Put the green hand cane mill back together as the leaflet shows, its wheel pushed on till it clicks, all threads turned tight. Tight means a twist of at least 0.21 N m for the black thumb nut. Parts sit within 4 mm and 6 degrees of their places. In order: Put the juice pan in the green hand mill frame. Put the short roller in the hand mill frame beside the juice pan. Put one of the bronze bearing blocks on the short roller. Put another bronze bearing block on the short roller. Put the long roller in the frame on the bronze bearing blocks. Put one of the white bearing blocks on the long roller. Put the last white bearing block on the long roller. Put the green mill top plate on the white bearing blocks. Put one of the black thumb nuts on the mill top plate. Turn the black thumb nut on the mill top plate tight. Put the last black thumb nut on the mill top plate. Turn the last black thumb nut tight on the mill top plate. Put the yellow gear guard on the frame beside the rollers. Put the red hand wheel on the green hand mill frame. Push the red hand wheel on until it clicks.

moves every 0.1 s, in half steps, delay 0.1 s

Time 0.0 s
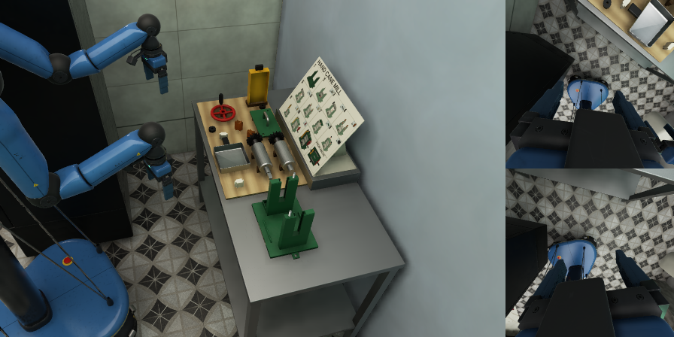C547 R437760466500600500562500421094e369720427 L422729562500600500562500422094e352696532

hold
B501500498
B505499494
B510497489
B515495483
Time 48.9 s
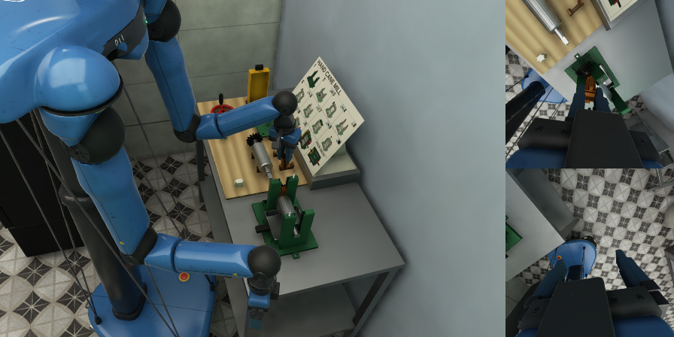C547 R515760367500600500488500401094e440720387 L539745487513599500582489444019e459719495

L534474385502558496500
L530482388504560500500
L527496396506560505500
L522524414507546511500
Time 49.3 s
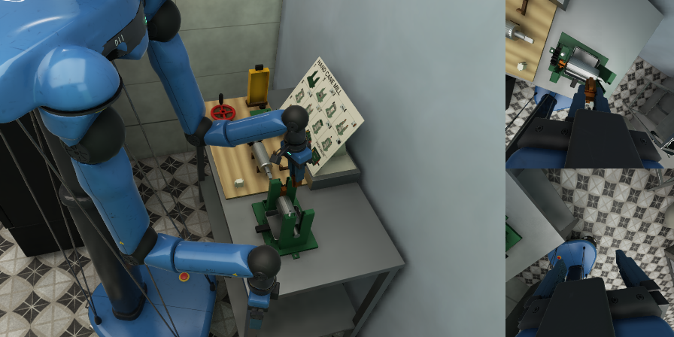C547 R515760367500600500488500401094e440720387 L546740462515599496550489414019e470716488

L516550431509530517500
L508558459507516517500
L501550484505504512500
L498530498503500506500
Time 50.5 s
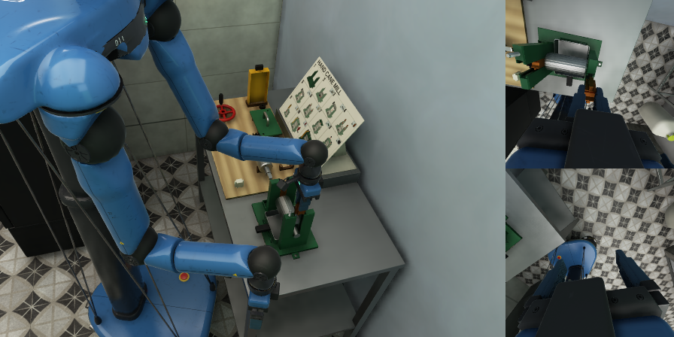C547 R515760367500600500488500401094e440720387 L550753447500600501527501404019e479712480

hold
hold
hold
L498506502
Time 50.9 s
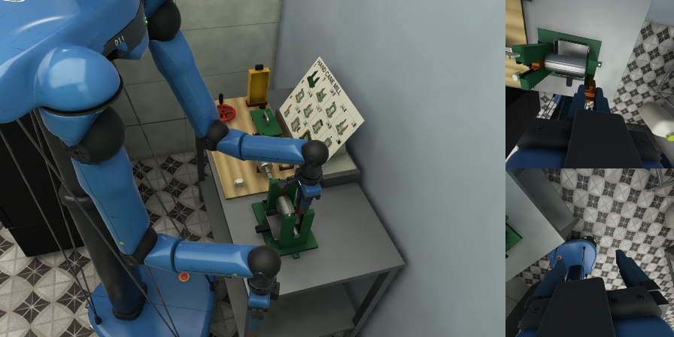C547 R515760367500600500488500401094e440720387 L550753447500600501527501404019e480712479

L498514504
L498518504
L498518502
L500522500
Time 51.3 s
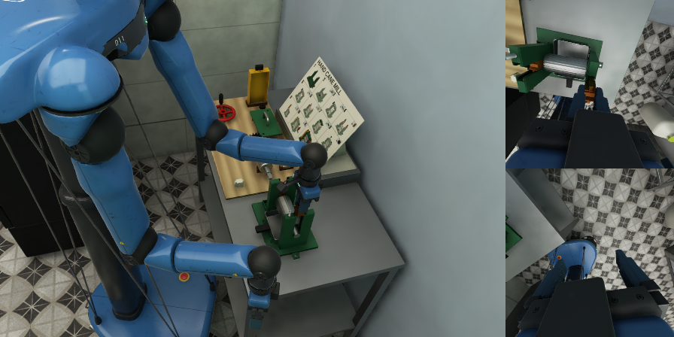C547 R515760367500600500488500401094e440720387 L550756447500600501527501404019e479712480

L500524500
L500526500
L498524500
L498514500
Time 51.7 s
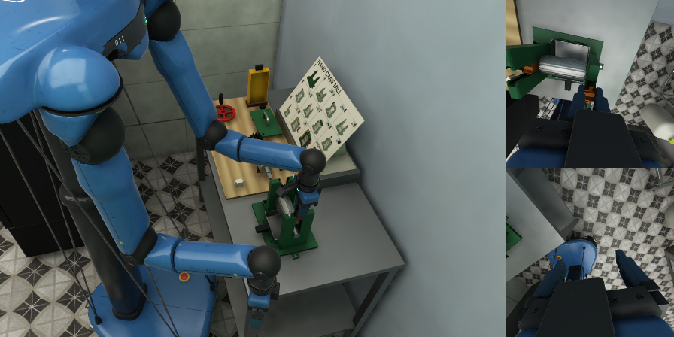C547 R515760367500600500488500401094e440720387 L550762447500600501527501404019e478712480

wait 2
L500498500
hold
L500500500502500502515
hold
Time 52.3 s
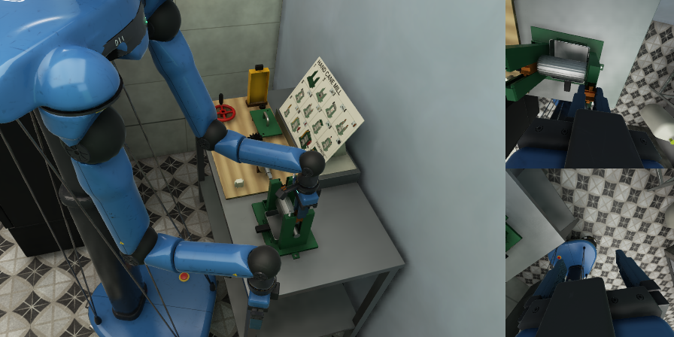C547 R515760367500600500488500401094e440720387 L550763447500600501527501404019e478712480

L500498500500500500500
hold
hold
hold
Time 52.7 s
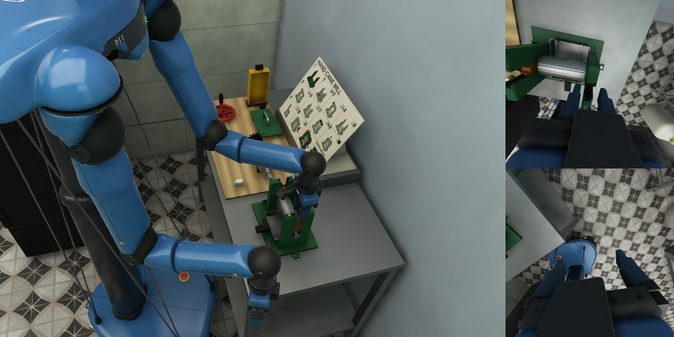C547 R515760367500600500488500401094e440720387 L550763447499600501527502404034e478712480

hold
hold
L500470500
L498438504500502498540
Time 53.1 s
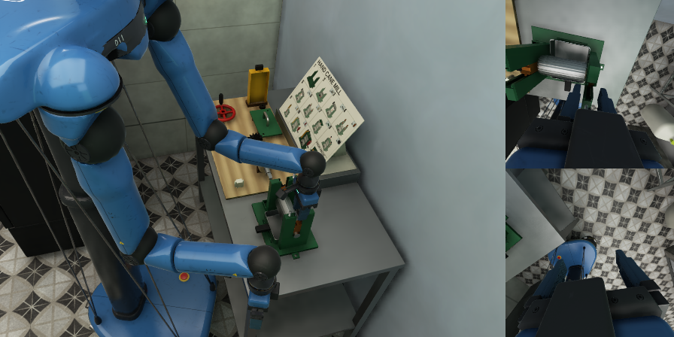C547 R515760367500600500488500401094e440720387 L550763447499600501527502404034e478712480

L494424520498508496540
L488430543497516494540
L479464576499532494539
L473500604500548496500
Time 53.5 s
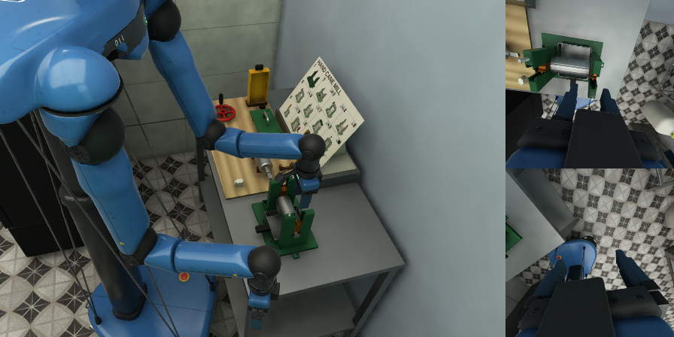C547 R515761366500600500488500401094e440720387 L549749452503600500521499402051e477713482

L468522616502554502500
L466530615505554507500
L466532615505554507500
L468532614503552506500
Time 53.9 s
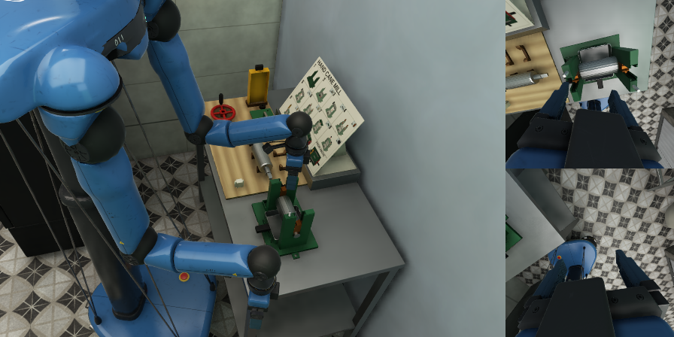C547 R515760367500600500488500401094e440720387 L542751476502600500483500401076e467717491

L468530616502552504500
L468530616500552500500
L466530615500552500500
L468532616502554500500
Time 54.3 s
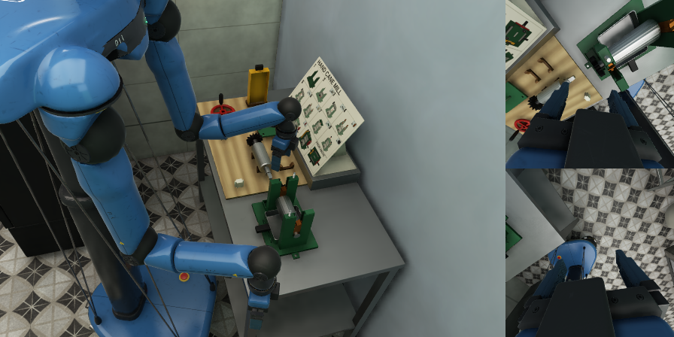C547 R515760367500600500488500401094e440720387 L535758501500600500447500415076e458719497

L468532616502554500500
L468534614502554500500
L470542610502556500500
L471552604500556500500
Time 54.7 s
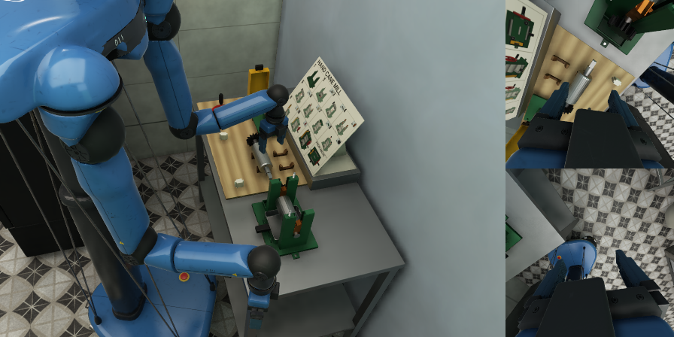C547 R515760367500600500488500401094e440720387 L528765526500600500417500443076e454720500

L476570586500542500500
L482584565502524500500
L489576537
L495558516
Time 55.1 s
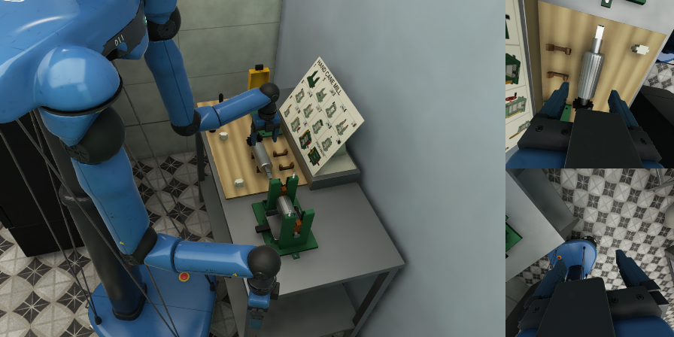C547 R515760367500600500488500401094e440720387 L523780544499600499404499472076e456719503

L498532504
hold
hold
L500500500
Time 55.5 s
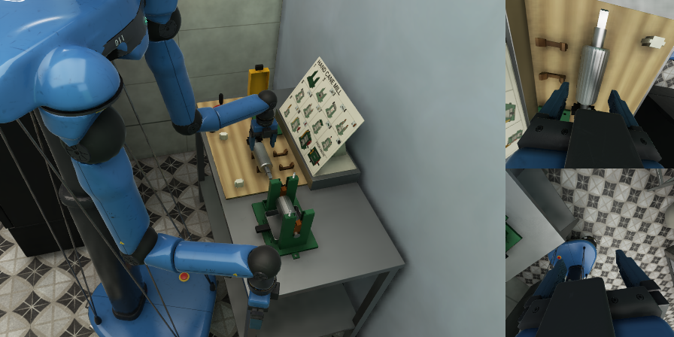C547 R515760367500600500488500401094e440720387 L523787546499600500404499472076e456719504

L500504500
L500522500
L500540500
L500548500
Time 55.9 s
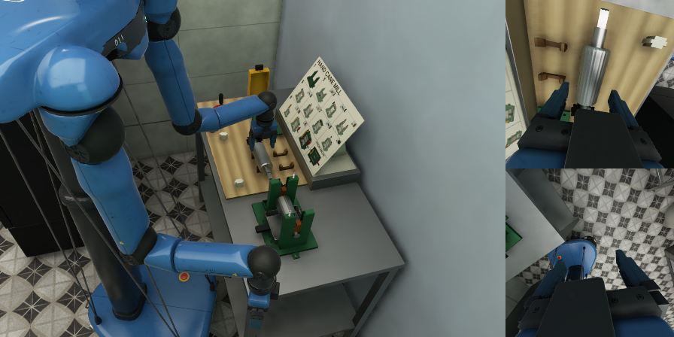C547 R515760367500600500488500401094e440720387 L523790546500600500404500472076e456719504

L500548500500500498500
L500544500
L500538498
L500522498
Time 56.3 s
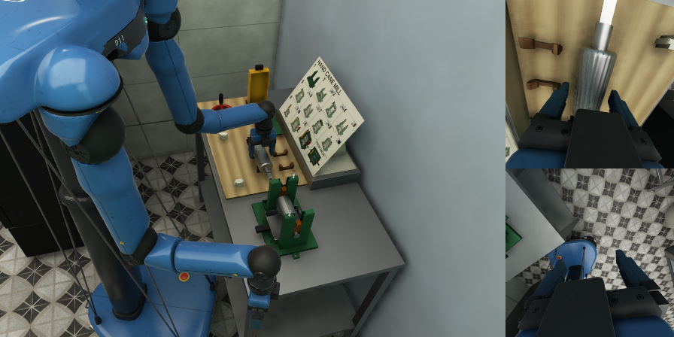C547 R515760367500600500488500401094e440720387 L523800546500600500404500472076e458719505

L500506500
hold
L500500500500500500460
L500500500500500500460
L500498500500500500460
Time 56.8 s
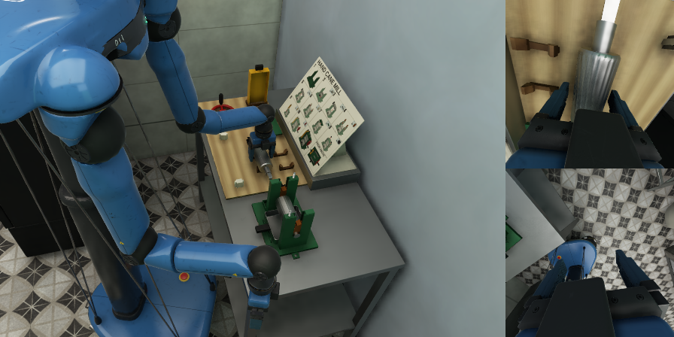C547 R515760367500600500488500401094e440720387 L523803546500600500404500472076e459719506

hold
L498500500500500500460
L500500500500500500490
L500496500500500500490
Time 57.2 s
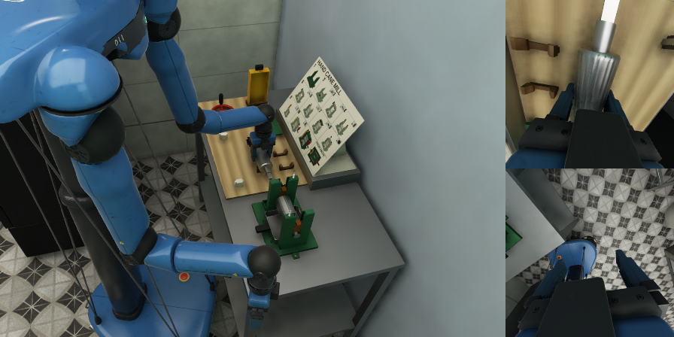C547 R515760367500600500488500401094e440720387 L523803546500600500404500472056e459719505

L500480500500500500490
L500458500
L502440502
L500428500
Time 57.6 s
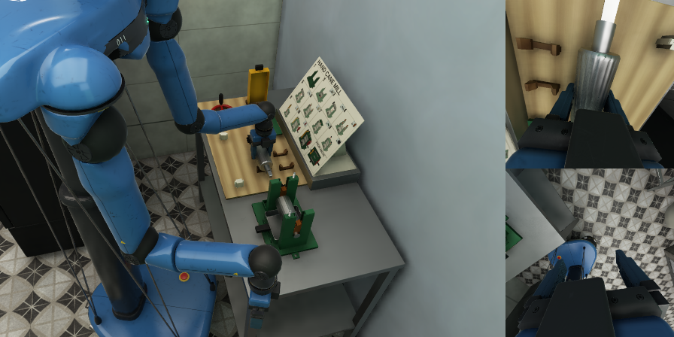C547 R515760367500600500488500401094e440720387 L523798546500600500404500472056e458719505

L498436498
L500452498
L502472500
hold
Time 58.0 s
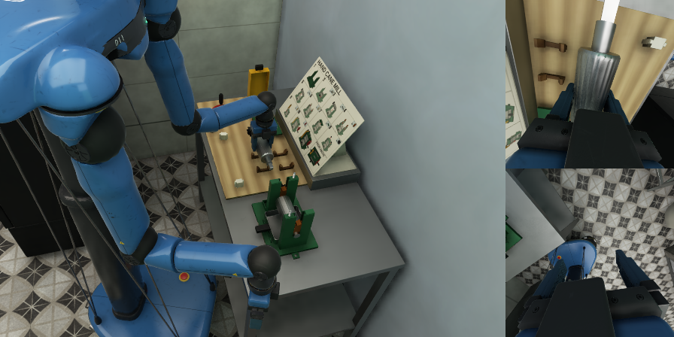C547 R515760367500600500488500401094e440720387 L523788546500600500404500472056e456719503

hold
hold
hold
hold
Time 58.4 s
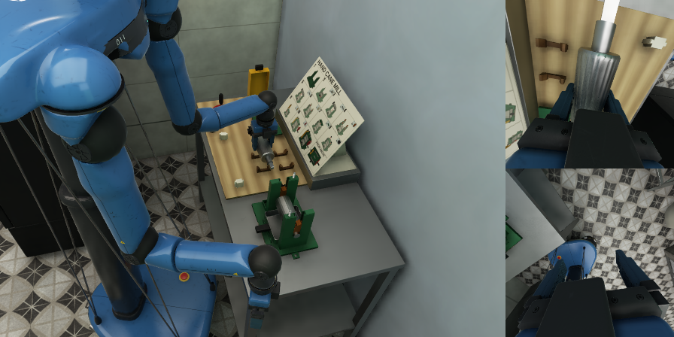C547 R515760367500600500488500401094e440720387 L523788546500600500404500472056e456719503

L496488498
hold
hold
hold
L498458498
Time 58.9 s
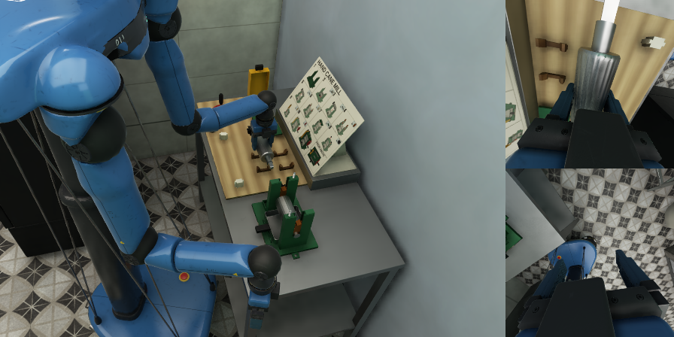C547 R515760367500600500488500401094e440720387 L523788546500600500404500472056e455719503

L501424494
L504398480
L505386462
L513390441
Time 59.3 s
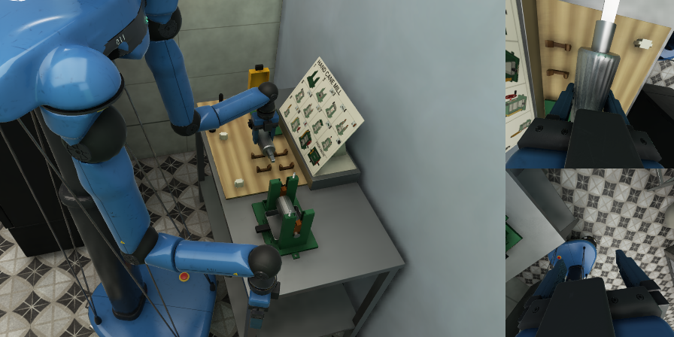C547 R515760367500600500488500401094e440720387 L523775545500600500404500472056e455720503

L519404421
L525424404500502496500
L530442392501502492500
L531460382501500492500
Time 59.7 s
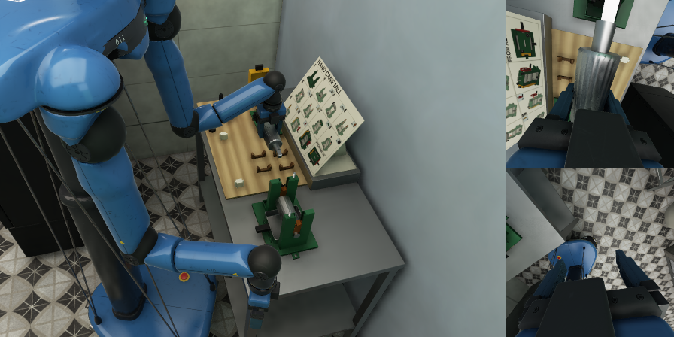C547 R515760367500600500488500401094e440720387 L527755529502600501404502472056e455720500

L533472380499500494500
L531478378497502494500
L533478378497502494500
L533478376497500494500
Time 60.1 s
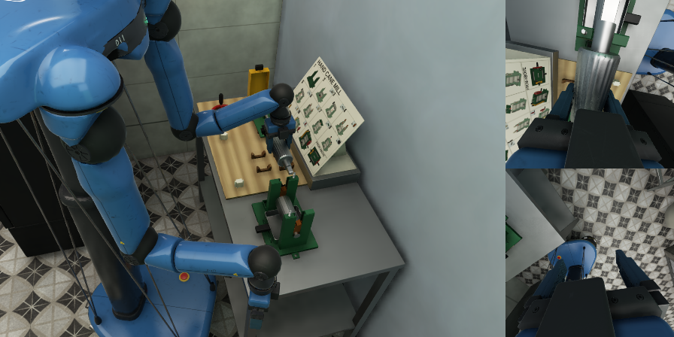C547 R515760367500600500488500401094e440720387 L535750503507600501404507472056e456720497

L531480378496500496500
L526498386498500504500
L523516398499500510500
L514532433501502510500
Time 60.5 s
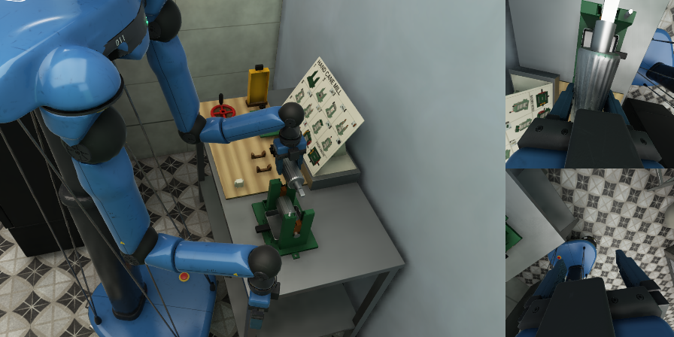C547 R515760367500600500488500401094e440720387 L542749477508600500404507472056e464718492

L505536468501502506500
L497522490500500504500
L496500500
hold
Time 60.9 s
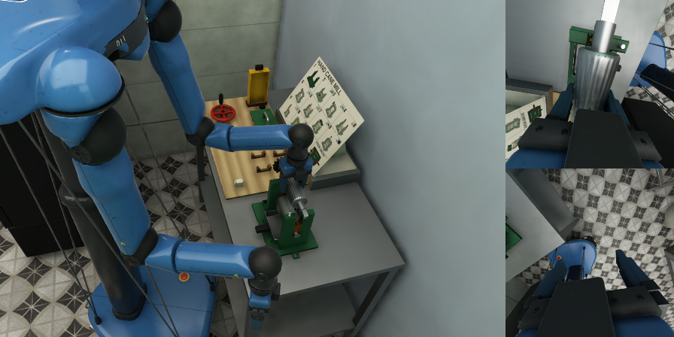C547 R515761367500600500488500401094e440720387 L544757468501600500404501473056e468717489

hold
L498506498
L500522498
L498530500
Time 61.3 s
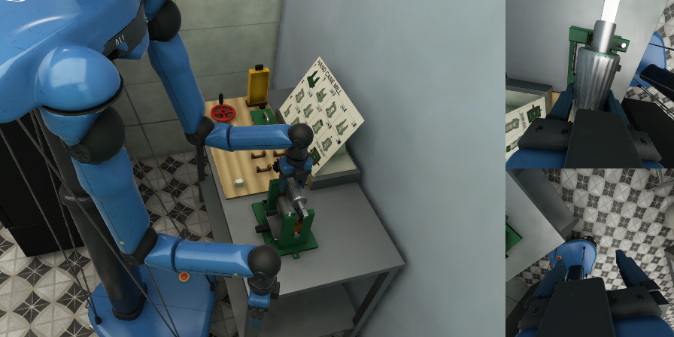C547 R515760367500600500488500401094e440720387 L544758468502600500404502472056e468717489

L498528500
L498528500
L498528500
L498528500
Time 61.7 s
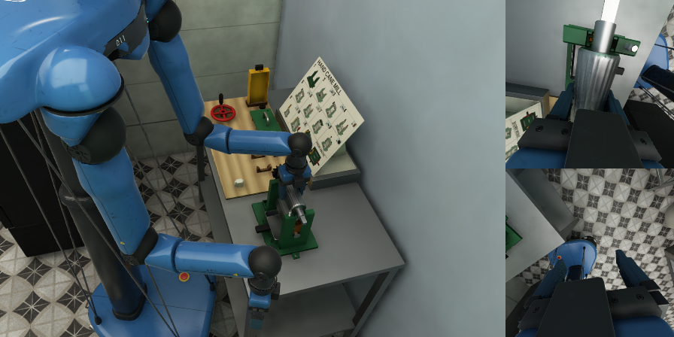C547 R515761367500600500488500401094e440720387 L544767468501600500404501472056e467717490

L498526500
L498518500
L498510500
L498504500
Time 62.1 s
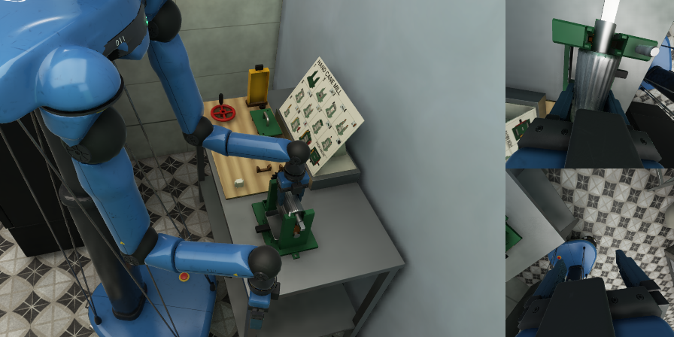C547 R515761367500600500488500401094e440720387 L544775468501600500404501472056e466717490

L498504500
hold
hold
hold
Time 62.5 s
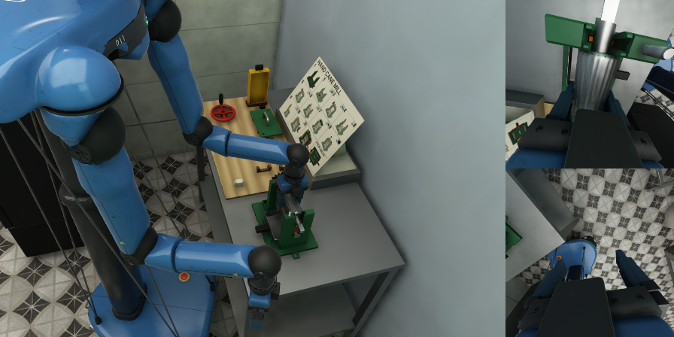C547 R515760367500600500488500401094e440720387 L544777468501600500404501472056e466717490

L498498500500500500514
hold
L498498500
hold
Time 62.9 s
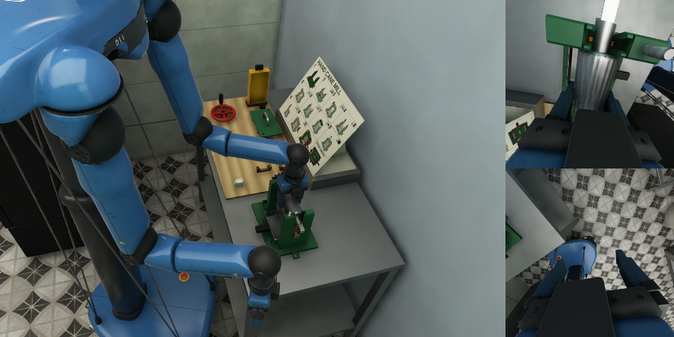C547 R515760367500600500488500401094e440720387 L544777468501600500404501472056e466717490

hold
hold
hold
hold
hold
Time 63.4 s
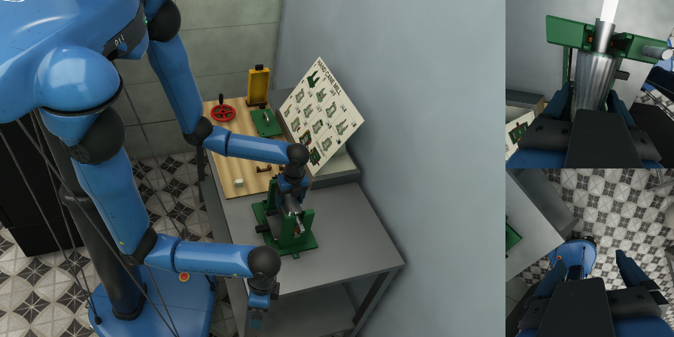C547 R515761367500600500488500401094e440720387 L544777468501600500404501472070e466717490

hold
hold
L500500502
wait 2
L500500500
hold
L500494500
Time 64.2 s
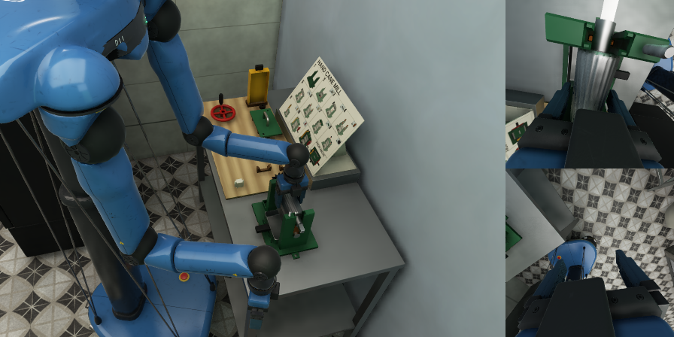C547 R515760367500600500488500401094e440720387 L544777468501600500404501472070e466717490

L500468500
L498440500
L495416506
L490406517500496500470
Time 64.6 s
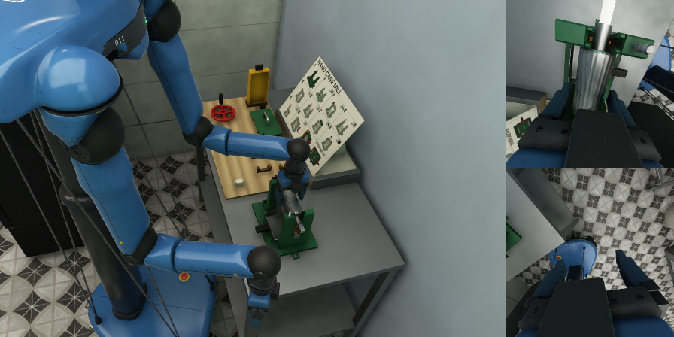C547 R515760367500600500488500401094e440720387 L544770468502600500404502472070e466717490

L473424550500484500500
L455450580500470498500
L445486600500462500500
L440514607500462504500
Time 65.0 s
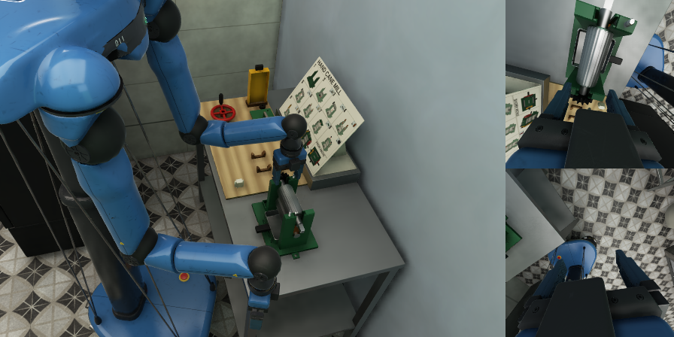C547 R515761366500600500488500401094e440720387 L538754478503600500408503461060e462719493

L438526607500462504500
L440528607502462502500
L440528605502464502500
L440528605500464500500
